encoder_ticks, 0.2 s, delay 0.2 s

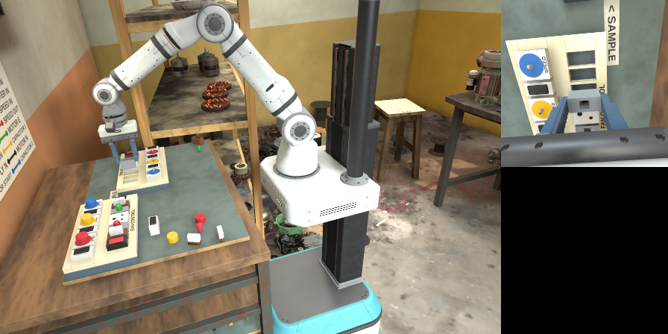R joints 11 29 92 -1 59 -99, 613 -106 100, -1 -1 -100, 100 -2 -1, 45. Torso joints 434. Base. Camera 485 962 566, -23 -85 -47, -95 30 -7
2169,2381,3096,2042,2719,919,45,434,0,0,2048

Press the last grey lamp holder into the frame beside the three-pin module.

2169,2392,3106,2041,2699,921,36,434,0,0,2048
